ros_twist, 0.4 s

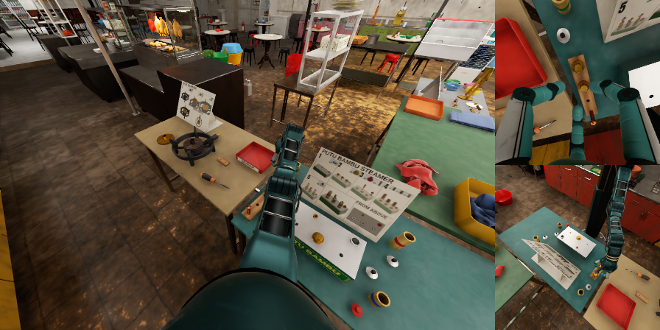R 713 -134 217, 0 0 -100, -100 -5 0, 46, tips 0 -32 153, 27 16 153, -27 16 152. Base. Camera 110 5 817, 69 4 -72, 6 -100 0

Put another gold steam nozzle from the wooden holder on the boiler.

twist: {linear: {x: 0.001, y: 0.000, z: -0.090}, angular: {x: 0.00, y: 0.00, z: 0.00}}
gripper: {position: 0.046}
thumb: {thumb_x: 0.000, thumb_y: 0.000, thumb_z: 0.000}
index: {index_x: 0.000, index_y: 0.000, index_z: 0.000}
middle: {middle_x: 0.000, middle_y: 0.000, middle_z: 0.000}
cmd_vel: {linear: {x: 0.000, y: 0.000}, angular: {z: 0.000}}
